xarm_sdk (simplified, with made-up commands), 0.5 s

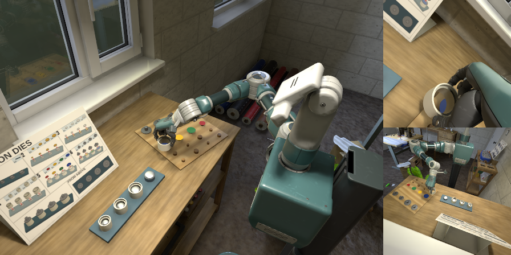R 540 -175 108, 0 0 -100, 100 2 0, 36, tips 15 12 124, 15 81 125, 7 45 62, -10 42 56, -22 42 51. Base. Camera 118 525 889, 30 -70 -65, -90 -44 6
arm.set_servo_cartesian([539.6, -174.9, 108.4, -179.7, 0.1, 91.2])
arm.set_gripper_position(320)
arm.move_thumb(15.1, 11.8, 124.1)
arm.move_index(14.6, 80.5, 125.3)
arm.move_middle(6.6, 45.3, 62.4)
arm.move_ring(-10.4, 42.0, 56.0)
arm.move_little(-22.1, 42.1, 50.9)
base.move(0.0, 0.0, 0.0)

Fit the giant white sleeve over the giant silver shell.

arm.set_servo_cartesian([534.2, -52.6, 108.0, -179.6, -0.5, 98.5])
arm.set_gripper_position(182)
arm.move_thumb(15.9, 26.7, 122.3)
arm.move_index(16.0, 65.3, 123.3)
arm.move_middle(6.7, 44.5, 62.9)
arm.move_ring(-10.6, 42.2, 55.8)
arm.move_little(-21.7, 42.1, 50.7)
base.move(0.0, -0.1, 0.0)
